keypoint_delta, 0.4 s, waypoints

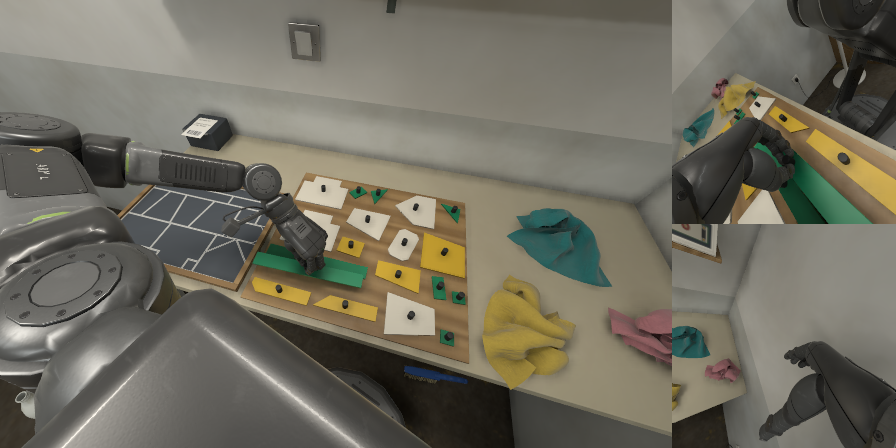R 583 -22 -29, 0 100 0, 89 0 45, 96, tips 15 -12 123, 21 106 124, 4 106 125, -13 107 122, -28 104 102. L -70 541 299, 0 100 0, -80 0 60, 5, tips 15 -36 124, 24 -58 125, 6 -55 125, -10 -41 57, -21 -40 52. Base. Head 33 52. Camera 601, 0 79 61, 100 0 0

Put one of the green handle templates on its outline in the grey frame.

R499500500501501499500500500 L461487546499499488498499513t501491497i499505498m500503498r500500499l500499499 B500500500
